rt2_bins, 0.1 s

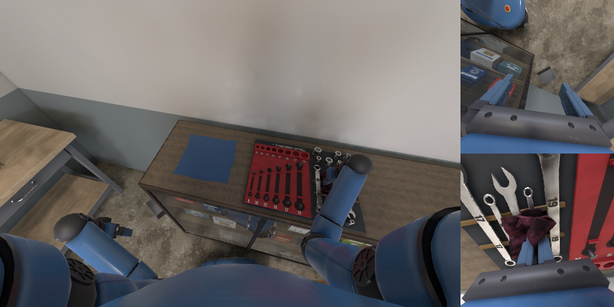R 446 -472 1037, 19 -6 -98, 28 96 0, 11. L 277 450 1003, 12 0 -99, 0 100 0, 94. Base. Camera 104 -3 1743, 60 -3 -80, -5 -100 0

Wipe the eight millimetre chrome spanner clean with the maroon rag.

0 125 129 128 128 128 128 240 128 128 128 128 128 128 0 128 128 128
